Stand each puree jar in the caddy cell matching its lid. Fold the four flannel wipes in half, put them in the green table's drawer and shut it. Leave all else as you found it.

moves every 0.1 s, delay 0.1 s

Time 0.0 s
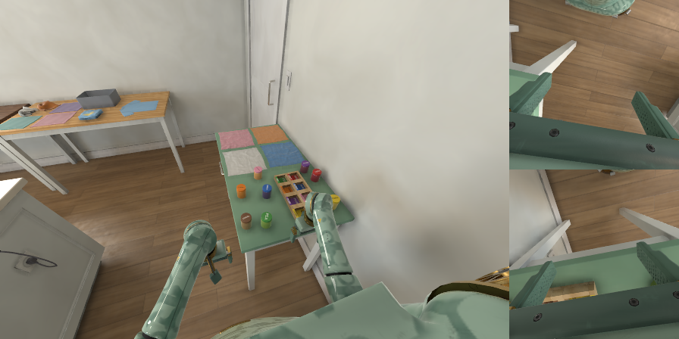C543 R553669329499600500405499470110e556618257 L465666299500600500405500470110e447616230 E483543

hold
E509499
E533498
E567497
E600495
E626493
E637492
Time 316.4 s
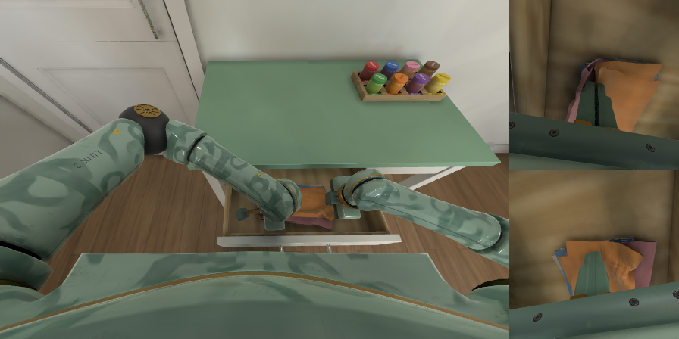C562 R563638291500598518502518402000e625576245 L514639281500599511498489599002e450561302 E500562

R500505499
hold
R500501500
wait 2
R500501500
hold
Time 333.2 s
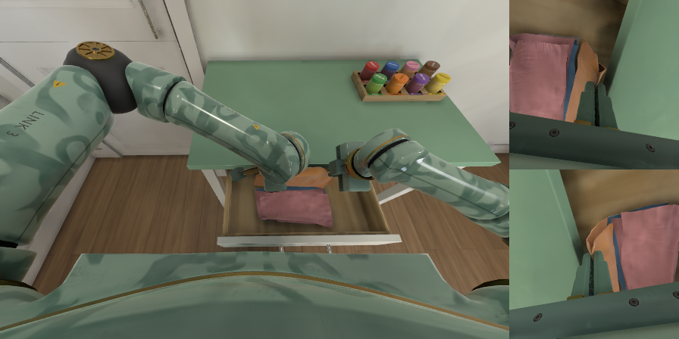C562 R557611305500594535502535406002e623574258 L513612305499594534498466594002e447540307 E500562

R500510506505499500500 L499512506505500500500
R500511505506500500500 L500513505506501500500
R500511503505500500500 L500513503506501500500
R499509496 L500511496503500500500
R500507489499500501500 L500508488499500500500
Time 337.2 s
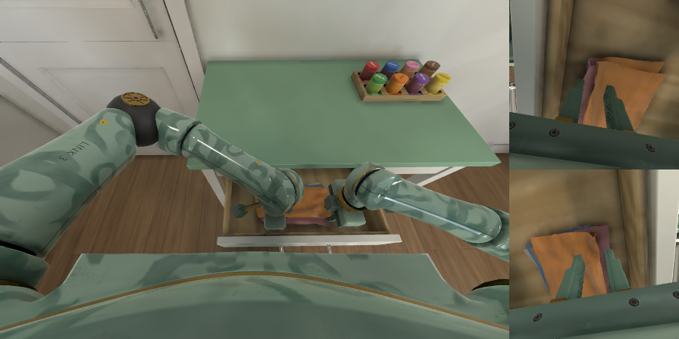C562 R558628281500600500502500400028e624577251 L513630278500600500498500600028e448555304 E500562

R499475530500500500505 L499475531500500500505
R499474532 L498475533
R499476530 L498476530
R499485519 L499484519
R499494507 L500493507
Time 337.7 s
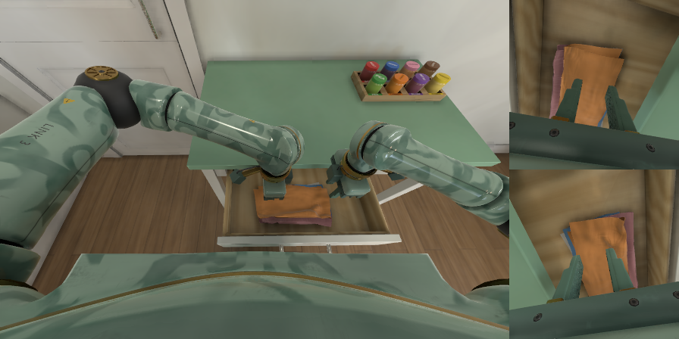C562 R557616296500600500502500400033e621572263 L512617294500600500498500600033e442546306 E500562

hold
hold
hold
hold
L500501499
R500501500
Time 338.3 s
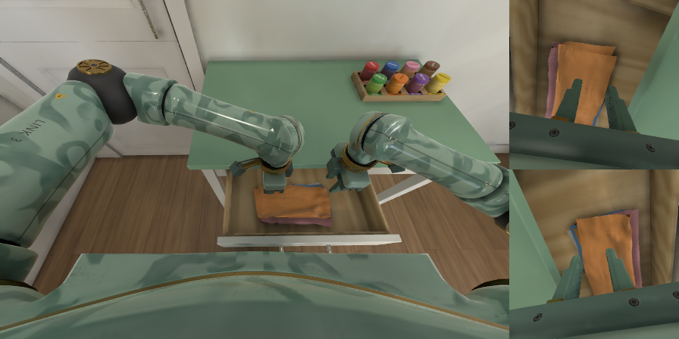C562 R557614298500600500502500400033e621571265 L512615296500600500498500600033e442545307 E500562

hold
L500500500
hold
hold
B497500500
B487500500
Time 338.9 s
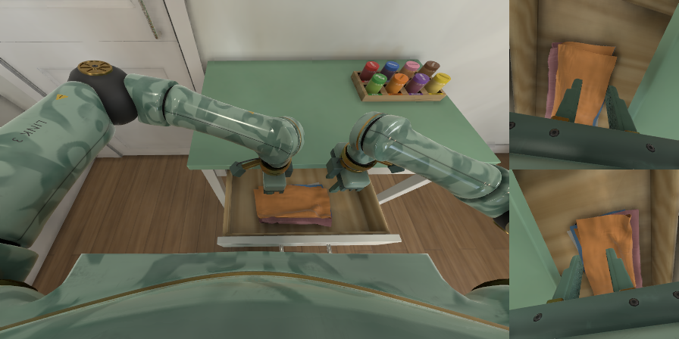C562 R557615298500600500502500400033e621571265 L512616296500600500498500600033e442545306 E500562

B473500500
B460500500
B449500500
R500499498 B441500500
B436500500
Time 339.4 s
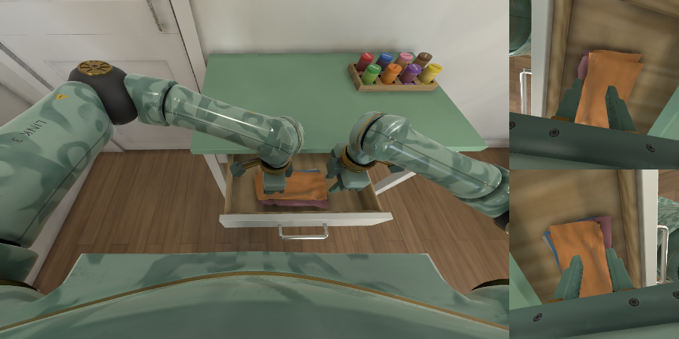C562 R557615298500600500502500400033e621571268 L512616296500600500498500600033e442545309 E500562

B437500500
B440500500
B446500500
B455500500
B468500500
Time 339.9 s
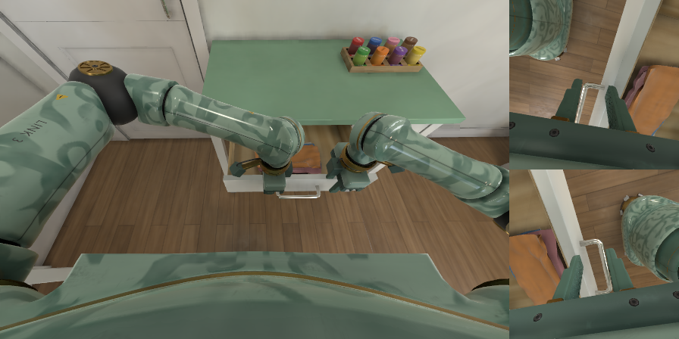C562 R557615298500600500502500400033e621571268 L512616296500600501498499600033e442546309 E500562

B483500500
hold
hold
hold
hold
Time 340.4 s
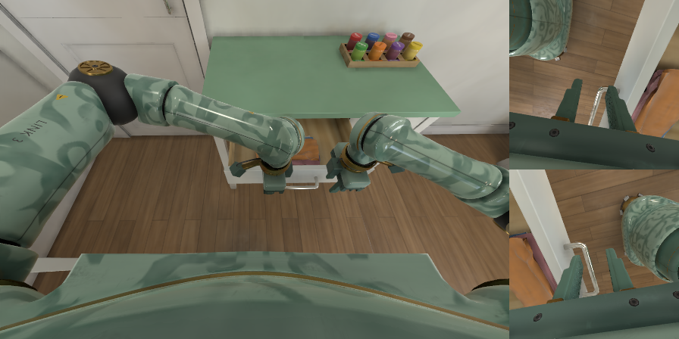C562 R557615298500600500502500400033e621571264 L512616296500600500498500600033e442545306 E500562

hold
hold
hold
R496504500504500500500 L492498499500500500506
R492509501508500500500 L483495499500500500518
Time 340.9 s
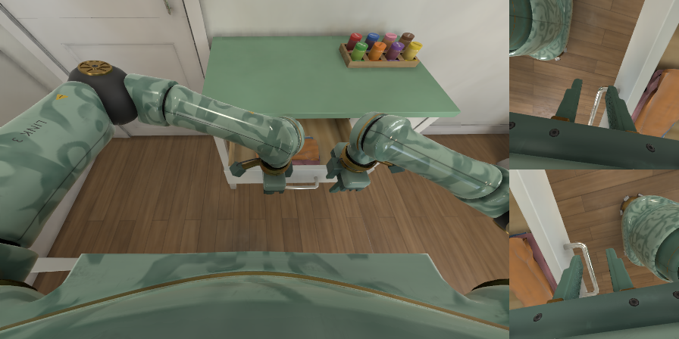C562 R557615298500600500502500400033e621571265 L512616296500600500498500600033e442545306 E500562

R486515501512500500500 L472493499
R483518502516500500500 L464492498500500500512
R481520502518500500500 L461491497
R482519502518500500500 L461491498500500500511
R485517501518500500500 L461492500
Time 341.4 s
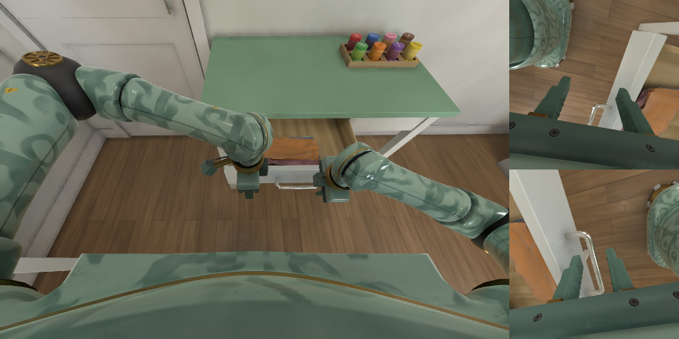C562 R549623299500597525502525403033e617581259 L496612295500600501498499600074e428542306 E500562

R488513501518500500500 L461493501500500501510
R489510501519500500500 L462493502
R491508502519500500500 L463494503499500501510
R492508502519499500500 L463495503e462498482
R492508501519499500500 L463494504500500500511e462499479
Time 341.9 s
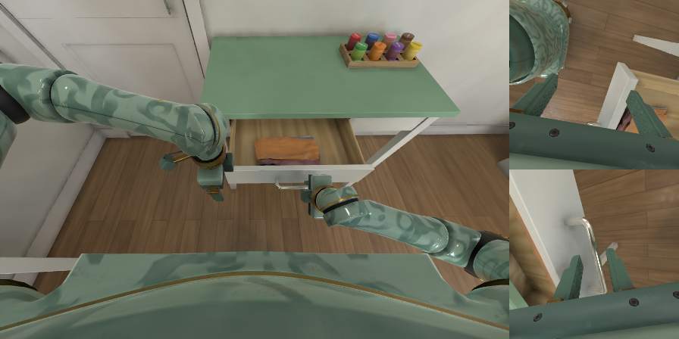C562 R544630300500584554501554416033e613589250 L476609296500600500498500600094e407538300 E500562

R492507501519500500500 L463494504
R492506501518500501500 L465494504500500500505
R494505501515500501500 L471495503
R495503500511499500500 L479496502
R497502500506499500500 L489498501
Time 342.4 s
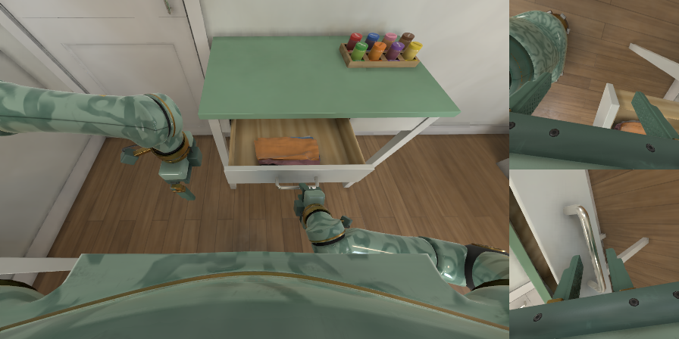C562 R540633301499564577501577436033e612592244 L459606298500600500498500600110e389537288 E500562

R500501500502500500500
R501500500
hold
R500500501
R500503505
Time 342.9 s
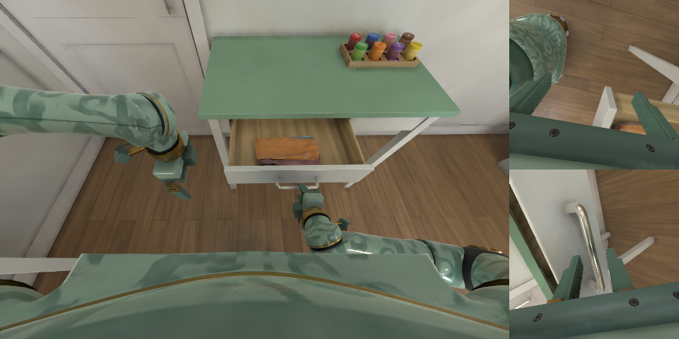C562 R539634300499562579501579438033e611593243 L457606298500600500498500600110e387536286 E500562

R500507511
R500509514
R500508513
R500504508
hold
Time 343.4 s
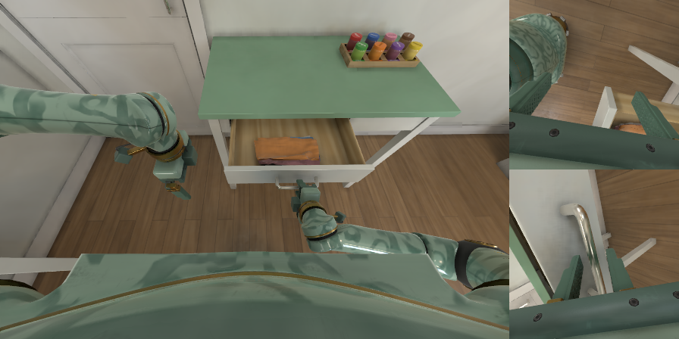C562 R539637306499562579501579438033e610593246 L457606298500600500498500600110e387536286 E500562

hold
R500500500501500500467
R500500500
R500500499500500500500
hold
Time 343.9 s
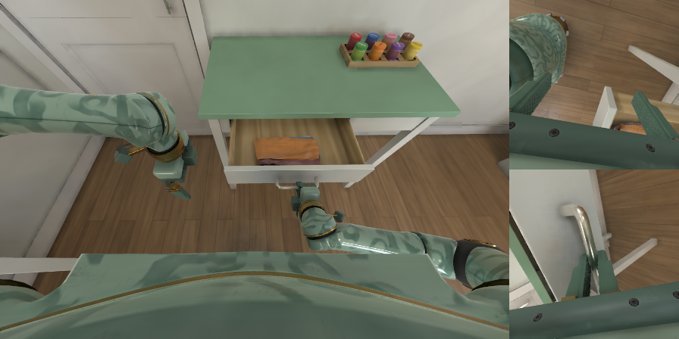C562 R539637306499561579501579439012e610593246 L457606298500600500498500600110e387536286 E500562

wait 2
R499499504
R499499509
R499499518 L499500500
R499499527
R499499530
R499499529
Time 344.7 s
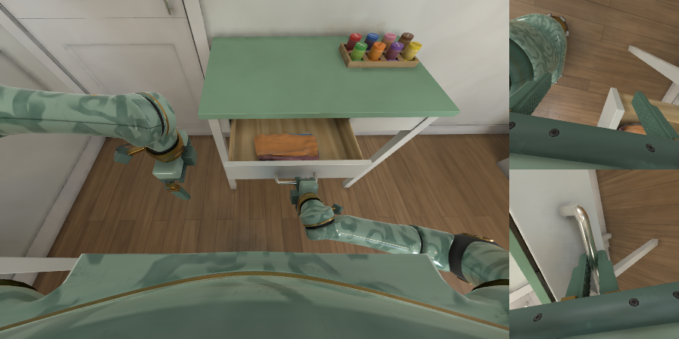C562 R539638311499562578502578438012e609593249 L457606299500600500498500600110e387537286 E500562

R499499529
R499499529e495496517
R499500529
R499500529
R499500528
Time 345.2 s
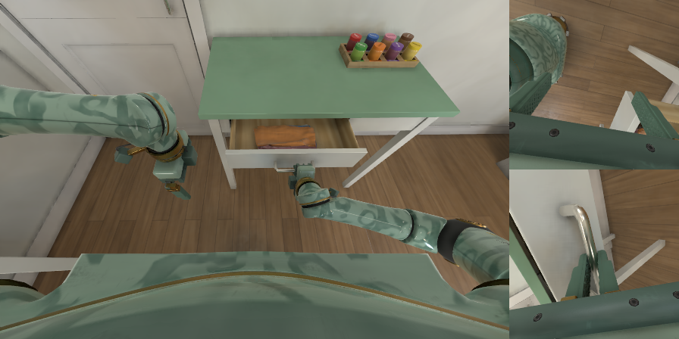C562 R539638325499562578502578438012e607592256 L457606299500600500498500600110e387537286 E500562

R499500528
R499500528
R499500529
R499500529
R499500529
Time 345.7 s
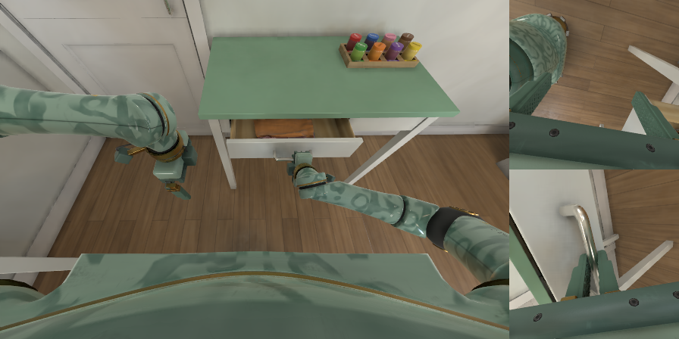C562 R539638337498562578502578438012e604591263 L457606299500600500498500600110e387537286 E500562

R499500528e492495517
R499500528
R499500528
R499500528
R499500528
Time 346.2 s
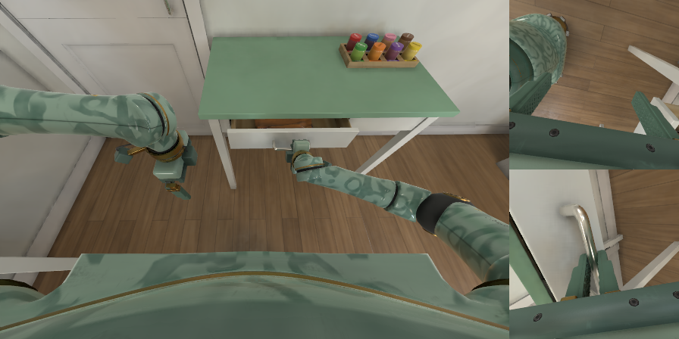C562 R538638349498562578502578438012e601589270 L457606299500600500498500600110e387537286 E500562

R499500528
R499500528
R499500527
R499500523
R499500519
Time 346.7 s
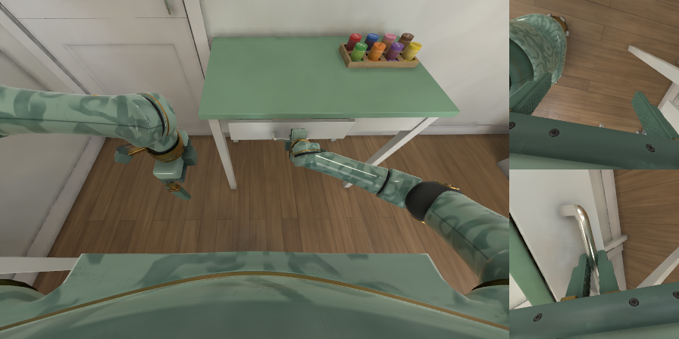C562 R538638360498562579502579438012e597587276 L457606299500600500498500600110e387537286 E500562

R499500516
R499500515
R499500514
R499500514
R499500513
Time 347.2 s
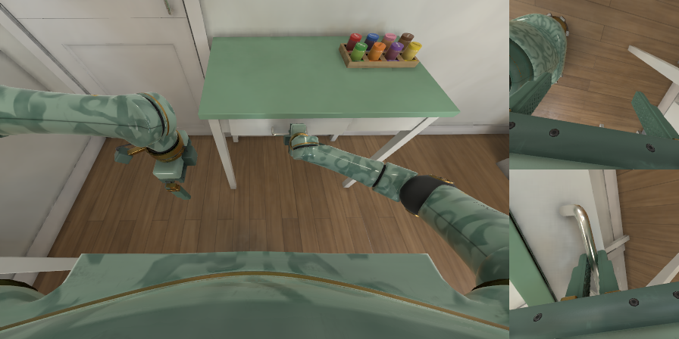C562 R538638366498562579502579438012e594586279 L457606299500600500498500600110e387537286 E500562

R499500511
hold
hold
hold
R499500507
R499500511
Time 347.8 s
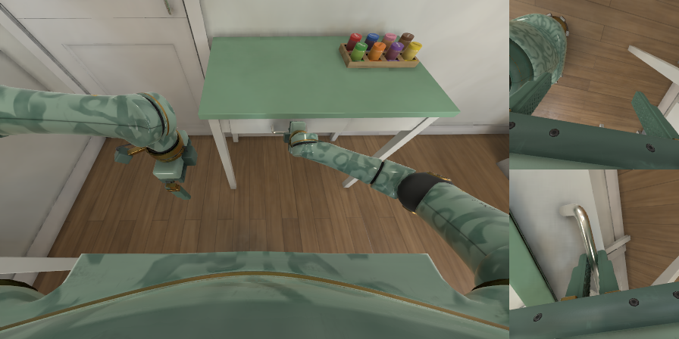C562 R538638368498562579502579438012e593585280 L457606299500600500498500600110e387537286 E500562

hold
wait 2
R499500503
hold
R499500505
R499500506
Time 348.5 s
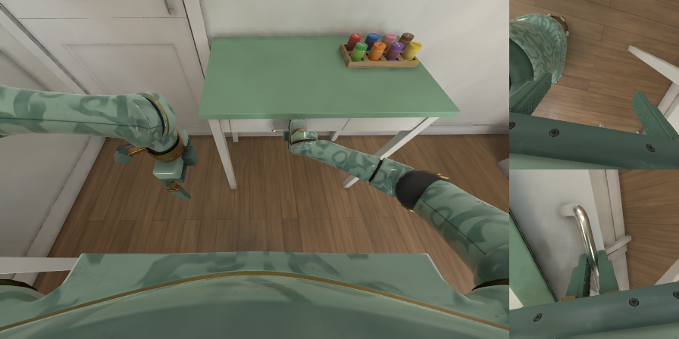C562 R538638370498562579502579438012e592585281 L457606299500600500498500600110e387537286 E500562

R499500506
hold
hold
R499500507
R499500508e496496506
hold
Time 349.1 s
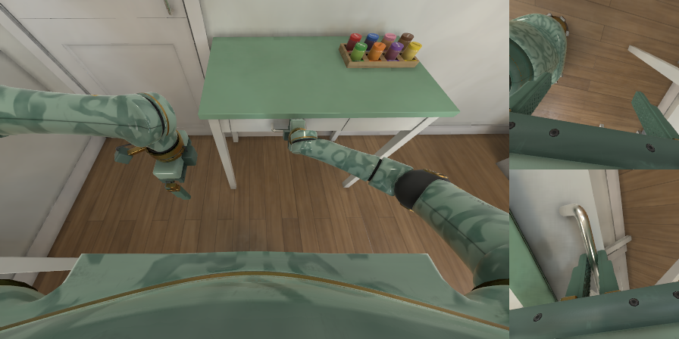C562 R538638371498562579502579438012e591585282 L457606299500600500498500600110e387537286 E500562

hold
hold
R499500504
R499500500501500500522
hold
hold
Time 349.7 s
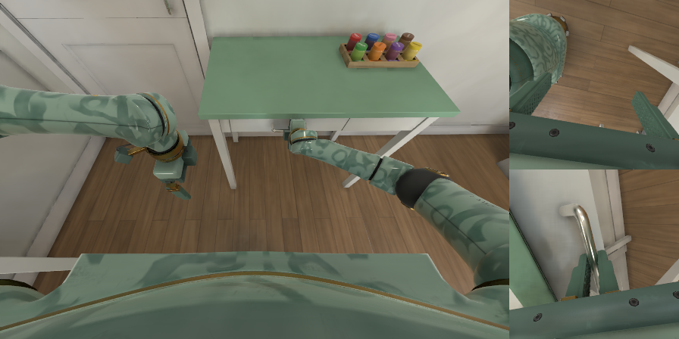C562 R538638370498562579502579438020e592584281 L457606298500600500498500600110e387537286 E500562

hold
R501499498
R501498496
R500495493
R500491489
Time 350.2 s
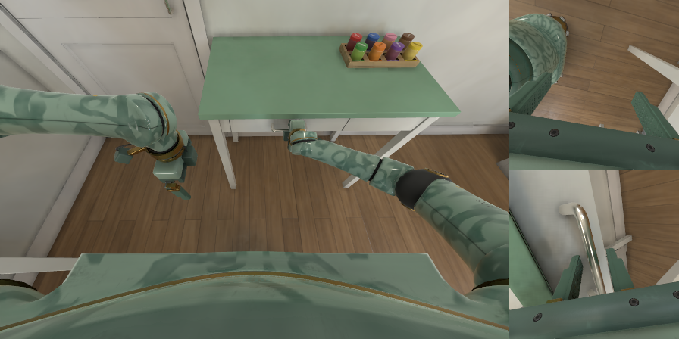C562 R538638370498561579502579439034e592584281 L457606298500600500498500600110e387537286 E500562

R501489486
R501488485
R502488484499500500511
R505486479497500500500
R511484474494500500515
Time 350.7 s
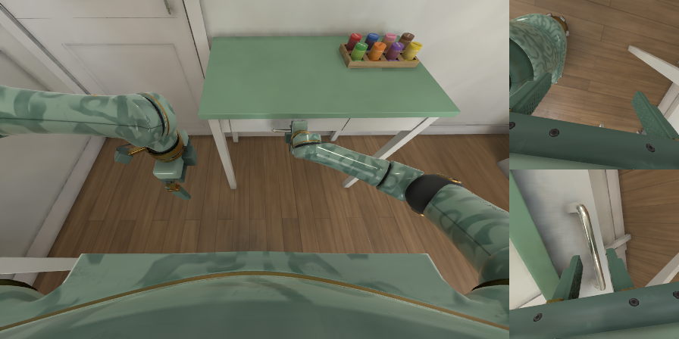C562 R538632363498562579502579438044e597584278 L457606299500600500498500600110e387537286 E500562

R516483469492500500500
R519483466491500500515e527486489
R520483465490501500500
R520482466489501500514
R521483465489500500500
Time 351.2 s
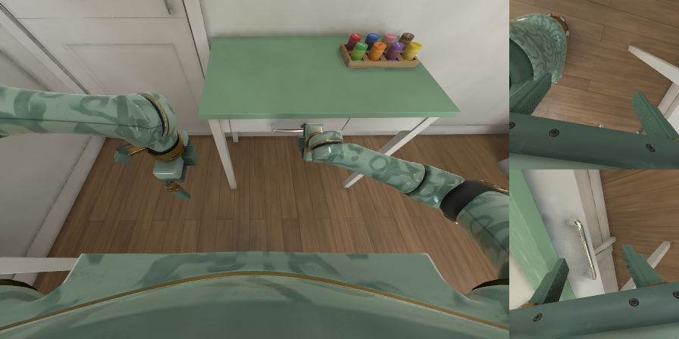C562 R546624347499572570501570428074e609579272 L457606299500600500498500600110e387537286 E500562

R521483465490500500515
R521483465490500500500
R520483467490500500507
R517485472491500500500
R512489479493501500500
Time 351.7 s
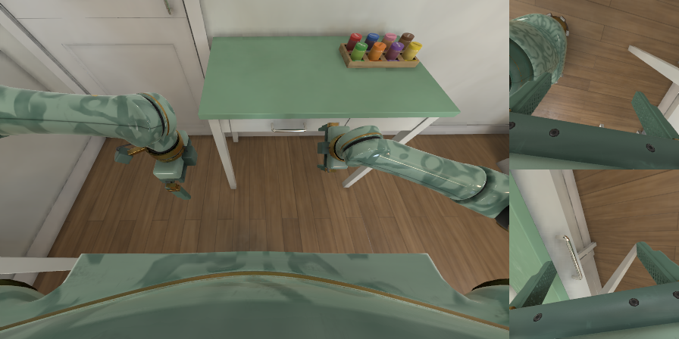C562 R557615330498583556502556417110e622569265 L457606299500600500498500600110e387537286 E500562

R507494489
hold
hold
hold
hold
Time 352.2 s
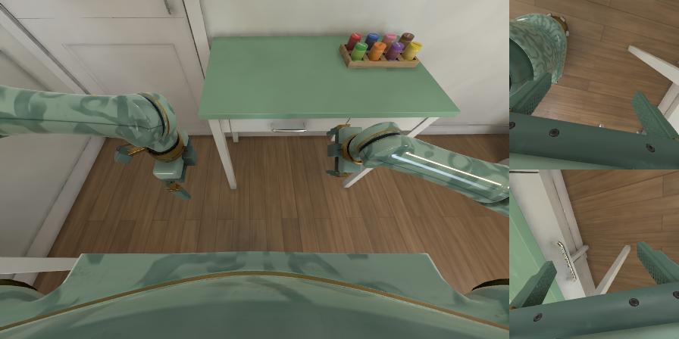C562 R560612324499586551501551414110e625565263 L457606299500600500498500600110e387537286 E500562

hold
hold
hold
hold
hold
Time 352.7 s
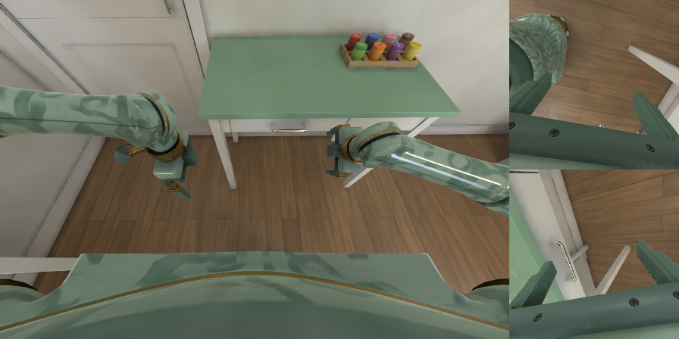C562 R560612324499586551501551414110e625565263 L457606299500600500498500600110e387537286 E500562

done
